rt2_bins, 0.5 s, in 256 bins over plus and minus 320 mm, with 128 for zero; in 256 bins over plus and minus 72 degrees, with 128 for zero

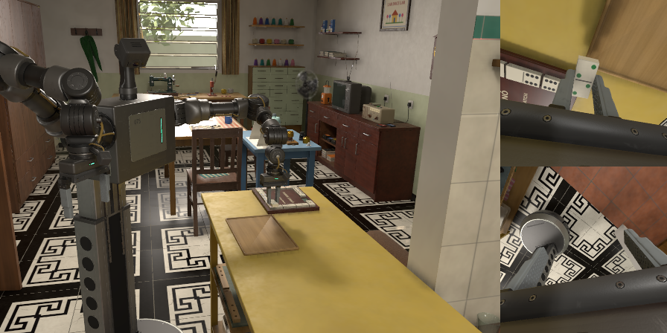R 352 -540 345, 0 0 -100, 0 -100 0, 110. L 491 369 74, 0 0 -100, -70 -71 0, 26. Base. Camera 1114 -1291 734, -39 88 -28, 91 41 2

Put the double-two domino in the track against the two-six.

0 128 128 128 128 128 128 0 145 178 128 128 128 121 254 128 128 128
